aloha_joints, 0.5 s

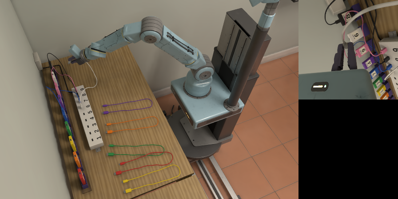R joints 9 38 -21 94 -19 -9 -53, 698 -296 179, 72 -43 -55, -47 29 -84, 11. Torso joints 456. Base. Camera 727 872 1303, -23 -55 -80, -93 38 0
[0.162, 0.671, -0.365, 1.647, -0.324, -0.160, -0.925, 0.15, 0.456, 0.000, 0.000, 0.000]

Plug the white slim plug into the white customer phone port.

[0.129, 0.770, -0.512, 1.605, -0.521, -0.557, -1.310, 0.00, 0.456, 0.000, 0.000, 0.000]
